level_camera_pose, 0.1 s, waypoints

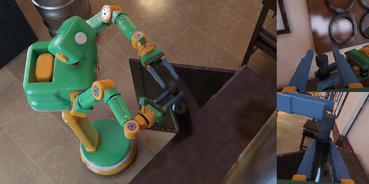R 46 1252 564, 71 17 68, 70 -23 -68, 27. L 20 1177 574, 49 -15 -86, -86 6 -50, 44. Camera 2712, -7 91 41, 100 8 0
R512813391571517568570477432027 L505794393549485414414506450044

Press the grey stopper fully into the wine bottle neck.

R512813391571517568570478432000 L505794394549486414414506450044
